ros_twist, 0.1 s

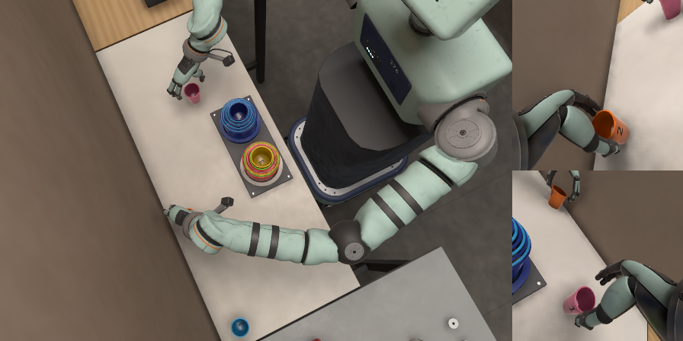R 519 -227 80, 0 0 -100, 98 21 0, 64, tips 12 1 104, 18 78 105, 3 77 105. L 670 85 61, 0 0 -100, -67 74 0, 58, tips 13 -4 105, 18 -76 106, 4 -73 105. Base. Camera 546 258 1050, -9 -20 -98, -90 44 -1

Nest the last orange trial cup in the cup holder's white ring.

right_twist: {linear: {x: 0.000, y: 0.000, z: 0.000}, angular: {x: 0.00, y: 0.00, z: 0.00}}
right_gripper: {position: 0.064}
right_thumb: {thumb_x: 0.000, thumb_y: 0.000, thumb_z: 0.000}
right_index: {index_x: 0.000, index_y: 0.000, index_z: 0.000}
right_middle: {middle_x: 0.000, middle_y: 0.000, middle_z: 0.000}
left_twist: {linear: {x: 0.000, y: -0.003, z: -0.010}, angular: {x: 0.00, y: 0.00, z: 0.00}}
left_gripper: {position: 0.051}
left_thumb: {thumb_x: 0.000, thumb_y: 0.000, thumb_z: 0.000}
left_index: {index_x: 0.000, index_y: 0.011, index_z: 0.000}
left_middle: {middle_x: 0.000, middle_y: 0.013, middle_z: 0.000}
cmd_vel: {linear: {x: 0.000, y: 0.000}, angular: {z: 0.00}}
